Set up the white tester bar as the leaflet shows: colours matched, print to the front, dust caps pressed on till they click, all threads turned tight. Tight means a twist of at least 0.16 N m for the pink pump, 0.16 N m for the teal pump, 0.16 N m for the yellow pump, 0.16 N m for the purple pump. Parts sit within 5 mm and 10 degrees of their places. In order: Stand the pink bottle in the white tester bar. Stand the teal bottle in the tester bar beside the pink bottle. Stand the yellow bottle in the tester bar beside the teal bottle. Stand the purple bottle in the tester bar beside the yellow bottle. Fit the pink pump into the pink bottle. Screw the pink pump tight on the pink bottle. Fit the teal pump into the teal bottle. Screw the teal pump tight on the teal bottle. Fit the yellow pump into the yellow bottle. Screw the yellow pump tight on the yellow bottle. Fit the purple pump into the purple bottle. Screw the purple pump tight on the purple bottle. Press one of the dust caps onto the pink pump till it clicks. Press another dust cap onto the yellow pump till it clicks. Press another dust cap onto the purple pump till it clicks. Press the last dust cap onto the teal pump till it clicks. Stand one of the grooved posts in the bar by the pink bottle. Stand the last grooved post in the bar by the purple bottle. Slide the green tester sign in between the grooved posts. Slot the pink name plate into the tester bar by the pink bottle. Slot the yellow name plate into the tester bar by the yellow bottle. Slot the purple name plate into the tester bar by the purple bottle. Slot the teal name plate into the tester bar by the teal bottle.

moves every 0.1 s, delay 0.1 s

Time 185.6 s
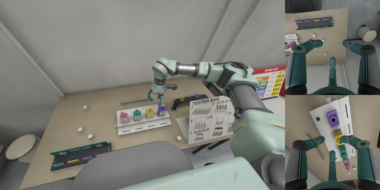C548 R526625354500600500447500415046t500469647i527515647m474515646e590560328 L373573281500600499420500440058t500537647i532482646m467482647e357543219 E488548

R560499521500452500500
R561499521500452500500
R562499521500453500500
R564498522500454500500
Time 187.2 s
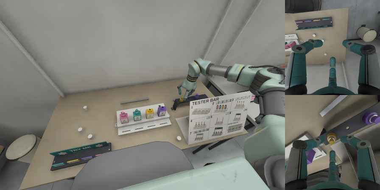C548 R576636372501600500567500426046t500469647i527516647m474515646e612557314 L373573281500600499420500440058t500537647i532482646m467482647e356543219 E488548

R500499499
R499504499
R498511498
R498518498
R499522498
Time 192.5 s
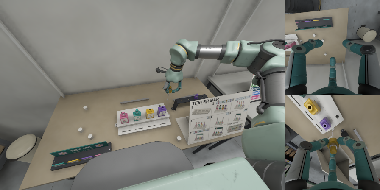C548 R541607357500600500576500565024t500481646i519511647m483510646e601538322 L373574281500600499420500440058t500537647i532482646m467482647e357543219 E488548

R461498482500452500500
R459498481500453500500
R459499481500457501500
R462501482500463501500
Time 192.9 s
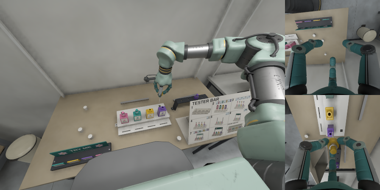C548 R526607351501600500525500597024t500481646i519511647m483510646e591535327 L373574281500600499420500440058t500537647i532482646m467482647e357543219 E488548

R472508487500471501500t500510495i485490492m512494494
R484516492500478500500t500508497i487492494m510496496
R495522496500487500500
R500521498
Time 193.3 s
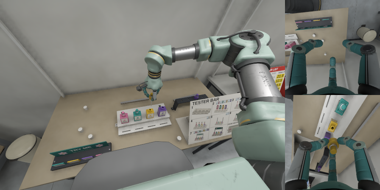C548 R514610346500600500484500599025t500481646i519511647m483510646e582535330 L373574281500600499420500440058t500537647i532482646m467482647e357543219 E488548

R502513499
hold
hold
hold
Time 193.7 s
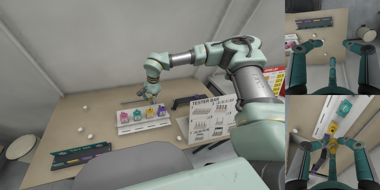C548 R514616346500600500479500598025t500481647i519511647m483510646e580539331 L373573281500600499420500440058t500537647i532482646m467482647e357542219 E488548

R502501498499500502500
R503503499498500503500
R503507499
R502510499
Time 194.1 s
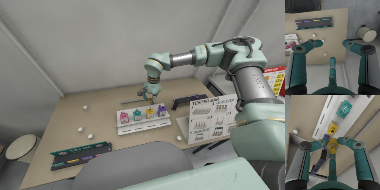C548 R514617346499600499479501598025t500481647i519511647m483510646e582540331 L373574281500600499420500440058t500537647i532482646m467482647e357543219 E488548

R501520499
R501529499
R501538498
R501540499
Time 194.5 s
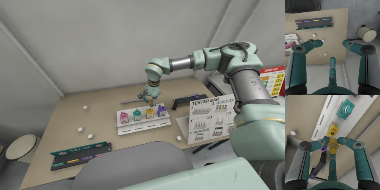C548 R514624346498600498479501598025t500481647i519511647m483510646e581544332 L373574281500600499420500440058t500537647i532482646m467482647e357543219 E488548

R502533499
R502522499
R502510499
hold
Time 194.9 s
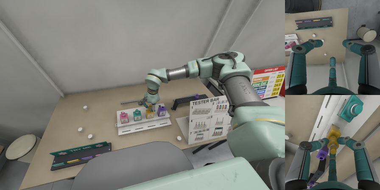C548 R514637345498600498479502598025t500481647i519511647m483510646e580552332 L373574281500600499420500440058t500537647i532482646m467482647e357543219 E488548

hold
hold
R501499499t501509496m509495496
R501500500
R501502500
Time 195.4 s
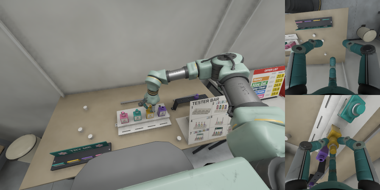C548 R514638345498600498479501598025t500481647i519511647m483510646e580553332 L373574281500600499420500440058t500537647i532482646m467482647e357543219 E488548

R501504499
R501505498
R501505499
hold
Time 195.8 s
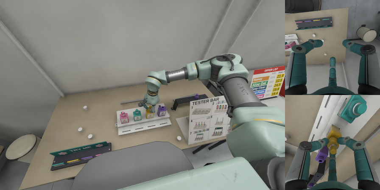C548 R514639345498600498479501598025t500481646i519511647m483510646e580554332 L373574281500600499420500440058t500537647i532482646m467482647e357543219 E488548

hold
Rt501510496i485491493m511495495
Rt501511495i484490492m513494494
Rt501513494i483489491m515493493
R501500499500502500500t501513494
R501500498500516500500t501512494
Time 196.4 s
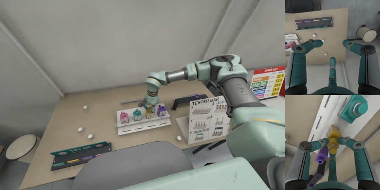C548 R514640346498600498479501598024t500481646i519511647m483510646e579555333 L373574281500600499420500440058t500537647i532482646m467482647e357542219 E488548

R501500498500532500500t501512495m514493493
R501500498500547500500
R501500498500555500500
R500500498500559500500
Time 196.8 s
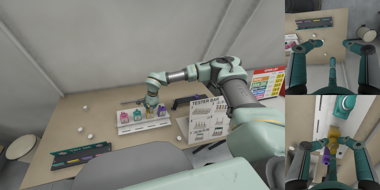C548 R514640346498600499513501599024t500481646i520510647m484511646e580557332 L373574281500600499420500440058t500537647i532482646m467482647e357542219 E488548

R500500499500560500500
R500500499500560500500t501513494i482491490m512491493
R500500499500560500500
R500500499500560500500
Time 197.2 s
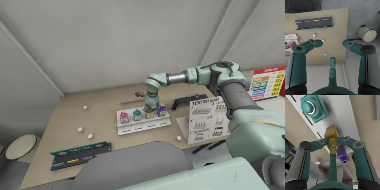C548 R514640345498600501577501563024t500481646i520510646m484511646e582562331 L373574281500600499420500440058t500537647i532482646m467482647e357543219 E488548

R500500500501560500500
R500500500501560500500
R500500500501560500500t501512494i482491491m512490493
R500500500500560500500
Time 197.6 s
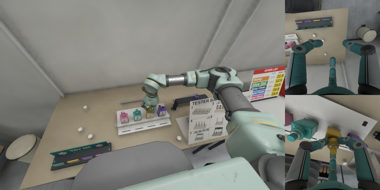C548 R513640346499600502600501501024t500481646i519510646m484511646e582567331 L373574281500600499420500440058t500537647i532482646m467482647e357543219 E488548

R500500501500560500500
R501500501500560500500
R501500501501560500500
R501500500501560500500t501512494e496521495
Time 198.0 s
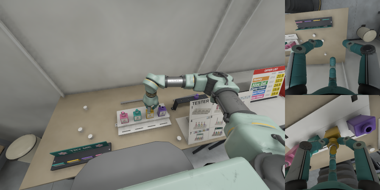C548 R513640346501600502566501425024t500481646i519511646m484510645e581573330 L373574281500600499420500440058t500537647i532482646m467482647e357543219 E488548

R501500500500560500500t501513494i482491491
R502500500500560500500t501513494
R502500500500560500500t501513495m512491494e497511497
R502500500501560500500t501513495
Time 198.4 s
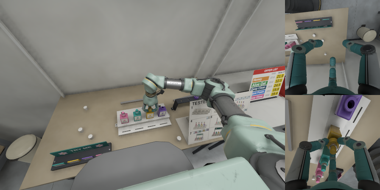C548 R513641346503600501495501400024t500481646i519511646m484510645e580580328 L373574281500600499420500440058t500537647i532482646m467482647e357543219 E488548

R502500500501560500500t501513494e498504499
R503500500500559500500t501513494e499504499
R503500500500558500500t501513494e500501500
R503500499500554500500t501512494e500501500
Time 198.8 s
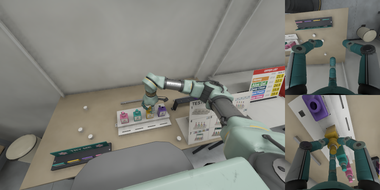C548 R514641346503600499427502432024t500481646i519511646m483510646e580582327 L373574281500600499420500440058t500537647i532482646m467482647e357543219 E488548

R502500499500547500500t501512494
R502500499500530500500t501512494
R502500499500514500500t501512494
Rt501512494
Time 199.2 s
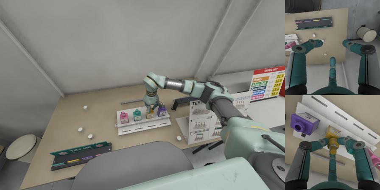C548 R514641346502600498401501485024t500481646i519511646m483510646e580583326 L373574281500600499420500440058t500537647i532482646m467482647e357543219 E488548

Rt501512494
Rt501512494
Rt501509496i487492494m510493495
Rt500503499i495497498m503498499
Rt500499500i501500500m499500500
Rt500498500i502501500m498501500
Rt500497500i502502500m497501500
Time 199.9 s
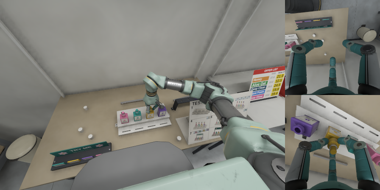C548 R514641346502600498401502488027t500480646i520512646m482510646e581584326 L373574281500600499420500440058t500537647i532482646m467482647e357543219 E488548

Rt500496500i503502500m497502500
Rt500495500i504502500m496503500
Rt500496500i502501500m496502500
Rt500497500i501500500
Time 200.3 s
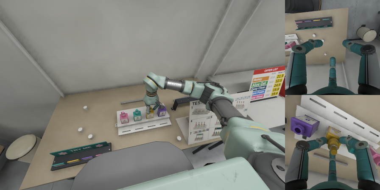C548 R514641346502600498401502488037t500475646i524514646m478513646e580584326 L373574281500600499420500440058t500537647i532482646m467482647e357543219 E488548

hold
R501498499500497501500
R500498498501484502500
R500497498502468502500
R500497498502454502500
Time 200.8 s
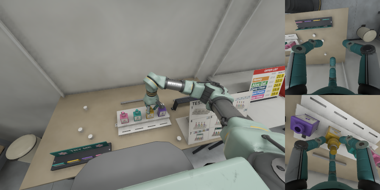C548 R514641346501600498402501481040t500473646i524514646m476513646e581583326 L373574281500600499420500440058t500537647i532482646m467482647e357543219 E488548

R501498499501446501500
R501499498500442501500
R501499499500440500500
R501498499500440500500
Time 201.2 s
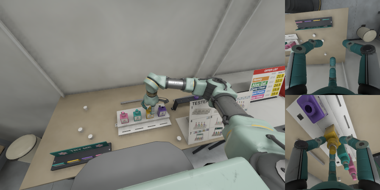C548 R514641346500600500433500426040t500473646i524514646m476513646e582578328 L373574281500600499420500440058t500537647i532482646m467482647e357543219 E488548

R501498499500440500500
R501499499500441500500
R501499499500441500500
R501499499500440500500
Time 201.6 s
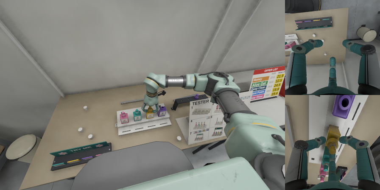C548 R514641346500600500504500400040t500472646i524514646m476513646e582571330 L373574281500600499420500440058t500537647i532482646m467482647e357543219 E488548

R501498499500440500500
R501499499500440500500
R502499499500441500500
R502499499499441500500
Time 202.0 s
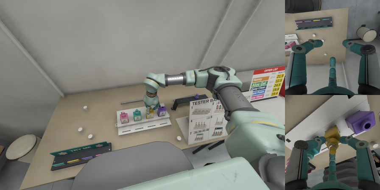C548 R514641346500600500572500431040t500472646i524514646m476513646e581565331 L373574281500600499420500440058t500537647i532482646m467482647e357543219 E488548

R502498499500440500500
R501498499500440500500
R501499499500440500500
R501499499500441500500
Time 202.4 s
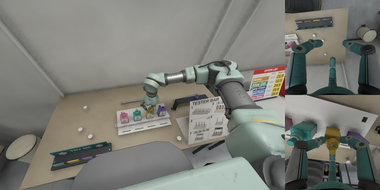C548 R514641346500600500600500500040t500472646i524514646m476513646e579559332 L373574281500600499420500440058t500537647i532482646m467482647e357543219 E488548

R501499499500440500500
R501499499500440500500
R501498499500440500500
R502499499499441500500
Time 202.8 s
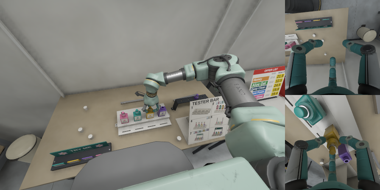C548 R514641346500600501572499570040t500472646i524514646m476513646e577554333 L373574281500600499420500440058t500537647i532482646m467482647e357543219 E488548

R501498499500441500500
R501499499500446500500
R501499499500453500500
R502499499499470500500
